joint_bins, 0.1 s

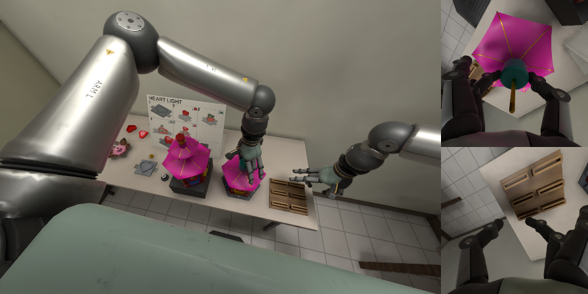R joints 110 60 -127 122 -68 -1 77, 424 -316 926, -1 0 -100, 32 95 0, 38, tips 0 -29 144, 23 103 129, 0 27 146, -23 100 132. L joints 107 7 -113 104 -64 12 45, 449 -17 966, -3 -2 -100, 78 63 -3, 41, tips 0 30 145, 23 -78 145, 0 -28 146, -23 -78 145. Torso joints 781. Base. Head 13 53. Camera 128 14 1498, 58 13 -81, 22 -98 0

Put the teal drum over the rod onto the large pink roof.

128 128 128 128 128 128 128 78 128 128 128 128 128 128 128 128 128 128 128 128 128 128 128 128 128 128 128 53 128 134 130 128 128 128 128 118 132 128 128 128 128 128 128 128 128 128
